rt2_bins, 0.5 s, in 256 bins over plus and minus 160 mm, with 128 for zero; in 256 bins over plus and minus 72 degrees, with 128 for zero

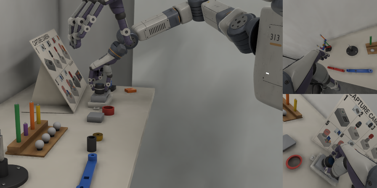R 406 -648 75, 0 0 -100, 91 -42 0, 20, tips 15 23 124, 14 70 126, 6 45 63, -10 42 56, -22 41 51. L 624 -37 346, 0 0 -100, -100 0 0, 96, tips 15 12 123, 21 -106 124, 4 -106 125, -13 -107 122, -28 -104 102. Camera 889 675 447, -43 -86 -27, -90 44 4

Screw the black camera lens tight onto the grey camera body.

0 129 127 128 128 128 45 243 128 128 128 128 128 128 128 128 128 128 128 128 128 128 128 128 128 128 128 128 128 0 128 128 128 128 128 128 128 128 128 128 128 128 128 128 128
